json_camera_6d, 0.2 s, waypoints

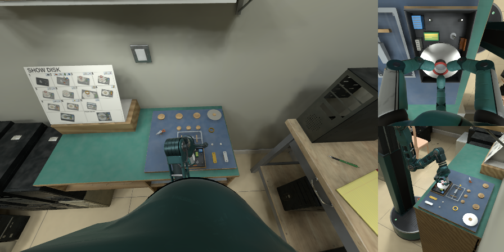R -17 160 708, 0 59 81, -46 72 -52, 28, tips 0 -23 136, 19 11 136, -19 11 136. Base. Head 7 54. Camera 1576, 0 -59 -81
{"arm": {"position": [-0.017, 0.160, 0.708], "rotation": [0.888, 0.370, -0.271, -0.459, 0.720, -0.520], "gripper": 0.028, "thumb": [0.000, -0.023, 0.136], "index": [0.019, 0.011, 0.136], "middle": [-0.019, 0.011, 0.136]}, "base": [0.000, 0.000, 0.000], "head": [0.122, 0.943]}

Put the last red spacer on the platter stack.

{"arm": {"position": [-0.017, 0.167, 0.716], "rotation": [0.893, 0.363, -0.267, -0.451, 0.725, -0.520], "gripper": 0.024, "thumb": [0.000, -0.022, 0.136], "index": [0.018, 0.009, 0.135], "middle": [-0.017, 0.009, 0.135]}, "base": [0.000, 0.000, -0.001], "head": [0.122, 0.943]}
